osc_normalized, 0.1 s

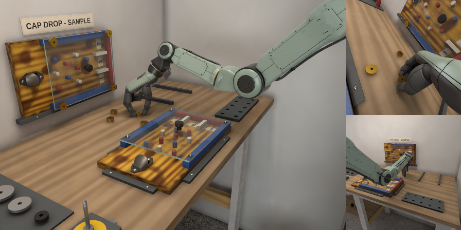R 608 462 19, 0 0 -100, 28 96 0, 21, tips 20 35 149, 31 74 150, 8 75 150, -14 48 78. Base. Camera -454 685 455, 87 -30 -39, -33 -95 0

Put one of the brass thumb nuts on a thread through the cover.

[0.000, 0.000, 0.008, 0.000, 0.000, 0.000, 0.91, 0.000, 0.000, 0.000, -0.001, -0.007, -0.003, 0.000, 0.000, 0.000, 0.000, 0.000, -0.008, 0.000, 0.000, 0.000]
